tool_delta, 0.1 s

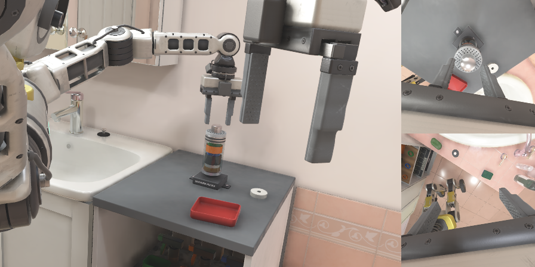R 86 89 368, 0 100 0, 36 0 -93, 110. L 76 262 1091, 0 100 0, 99 0 16, 49. Base. Camera 453, 3 27 96, 99 -11 0

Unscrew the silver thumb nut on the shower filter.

R500500500 L501499513500500513497 B500500500
